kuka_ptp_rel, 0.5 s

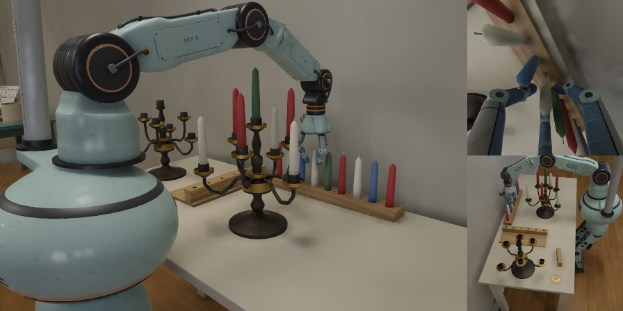R joints 1 67 50 -1 58 59, 670 -13 842, 0 -1 -100, 51 -86 1, 33, tips 0 -24 146, 21 12 147, -21 12 147. Torso joints 313. Base. Camera -287 -653 1172, 66 71 -26, 73 -69 -3

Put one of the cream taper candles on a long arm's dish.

PTP_REL {A1 -0.04, A2 1.50, A3 -0.53, A4 -0.01, A5 -0.96, A6 0.06}
GRIP(31.2)
SET_thumb({thumb_x 0.0, thumb_y 1.3, thumb_z 0.2})
SET_index({index_x -2.3, index_y -1.4, index_z 0.2})
SET_middle({middle_x 3.2, middle_y -1.9, middle_z 0.7})
